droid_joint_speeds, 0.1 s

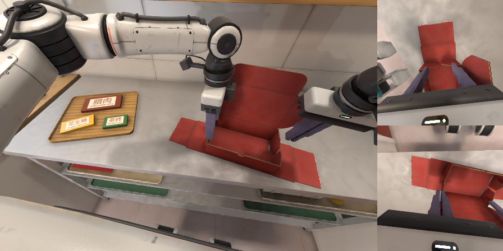R joints 113 58 -105 121 -88 79 -113, 441 -231 101, 23 5 -97, 9 99 7, 4. L joints 100 13 -95 87 101 -84 -25, 457 -2 76, -1 -6 -100, 99 -13 0, 76. Torso joints 270. Base. Head 12 50. Camera 144 16 435, 63 13 -77, 20 -98 0

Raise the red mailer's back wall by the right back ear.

[-0.02, 0.55, 0.03, -0.40, 0.52, 0.56, -0.86, 0.81, 0.00, 0.02, 0.00, 0.01, 0.00, 0.01, -0.01, 0.40, 0.000, 0.000, 0.000, 0.00, 0.00, 0.00]
